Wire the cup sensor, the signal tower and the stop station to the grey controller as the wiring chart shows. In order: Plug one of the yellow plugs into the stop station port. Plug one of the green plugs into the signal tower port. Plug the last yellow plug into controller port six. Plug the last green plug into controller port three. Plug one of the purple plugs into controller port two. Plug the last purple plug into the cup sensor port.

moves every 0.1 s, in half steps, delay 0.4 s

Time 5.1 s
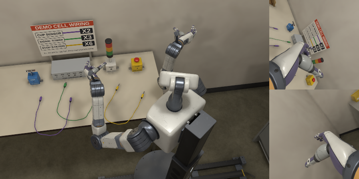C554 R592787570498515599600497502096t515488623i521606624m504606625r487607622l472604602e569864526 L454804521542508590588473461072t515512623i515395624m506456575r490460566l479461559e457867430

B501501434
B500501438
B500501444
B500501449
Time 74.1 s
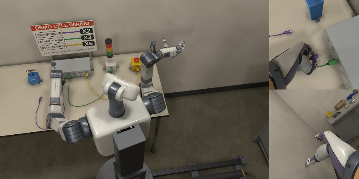C554 R563787542530514594595496470096t515488623i521606624m504606625r487607622l472604602e525864509 L375904549545579542582445515001t518464605i520441607m507455563r490457556l478458551e386863451

Lt502492496
hold
Li501507497
hold
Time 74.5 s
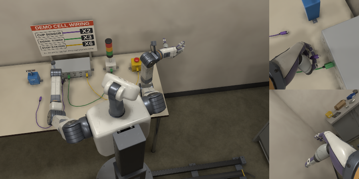C554 R563787542530514594595496470096t515488623i521606624m504606625r487607622l472604602e525864509 L375904552544579542583446515001t517464606i521441607m507455562r490457556l478458551e387862453

L500500508
L499500518
L499500525
L499502525
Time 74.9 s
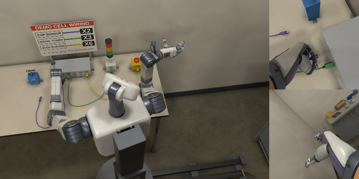C554 R563787542530514594595496470096t515488623i521606624m504606625r487607622l472604602e525864509 L375904552544579542583446515002t518465606i518441607m507455562r490457556l478458551e387862453

L498502520
L497500518
L498500514
L498498514
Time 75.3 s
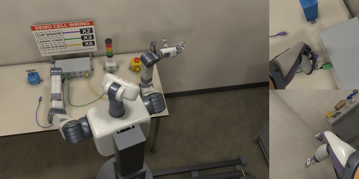C554 R563787542530514594595496470096t515488623i521606624m504606625r487607622l472604602e525864509 L374904555544579542583446515002t518465606i518441607m507455562r490457556l478458551e389859457

L498500508
hold
L499500502
hold
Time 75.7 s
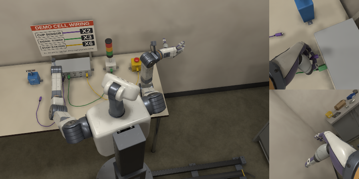C554 R563787542530514594595496470096t515488623i521606624m504606625r487607622l472604602e525864509 L374904559544579542583446515002t518465606i518441607m507455562r490457556l478458551e390856460

hold
L502500509t502490495i502509495m500500501
L501500517t502488494i502511494
L502498521t502487493i502512493
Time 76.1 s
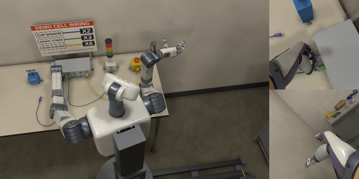C554 R563786542530514594595496470096t515488623i521606624m504606625r487607622l472604602e525864509 L374904560544579542583446515002t518465606i518441607m507455562r490457556l478458551e390855461

L500498521t503485492i503514492
L499498525t504484491i503515491
L501498525t504483491i503516491
Lt505483491
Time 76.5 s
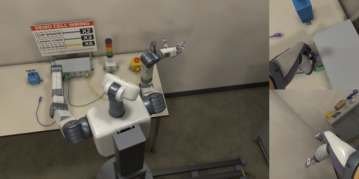C554 R563786542530514594595497470096t515488623i521606624m504606625r487607622l472604602e525864509 L374904561544579542583446515001t517464605i518441607m507455563r490457556l478458551e391854463

Lt505484492
hold
hold
hold
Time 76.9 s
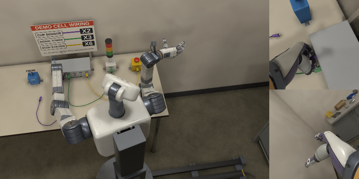C554 R564786541530514594595497470096t515488623i521606624m504606625r487607622l472604602e525864509 L373904563544579542583446516001t515464605i519441607m507455563r490457556l478458551e392851466

L501500504
L501500496
L501500496
hold
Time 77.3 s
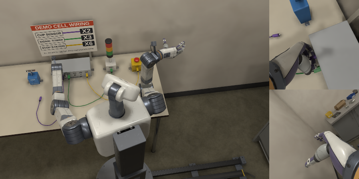C554 R563786541530514594595497470096t515488623i521606624m504606625r487607622l472604602e525864509 L373904563544579542583446516001t514464604i520441607m507455563r490457556l478458551e392851466

L502500499501500498500
Lt503485492i501515491
Lt503488494i501513493
Lt503486492i501514491
